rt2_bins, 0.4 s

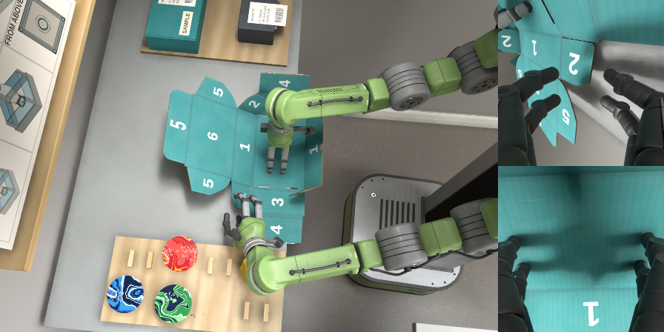R 569 -24 14, 1 0 -100, -7 100 0, 126, tips 18 -75 146, 18 75 146, -18 75 147, -18 -74 146. L 650 186 53, 38 -72 -58, 32 69 -65, 50, tips 18 33 146, 18 -33 147, -18 -33 147, -18 33 147. Base. Camera 572 504 1287, 5 -34 -94, -99 -14 0

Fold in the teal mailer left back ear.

0 128 128 128 128 128 128 15 128 129 128 128 127 129 128 127 128 128 128 128 134 96 126 128 127 128 154 128 128 128 128 128 128 128 128 128 128 128 128 128 128 128
